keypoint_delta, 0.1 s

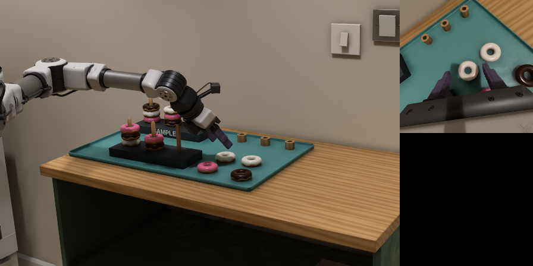R 28 557 1735, 54 78 32, 50 1 -86, 68. Camera 624, -1 29 96, 100 5 0

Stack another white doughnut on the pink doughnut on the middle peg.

R500506501501499498500499497
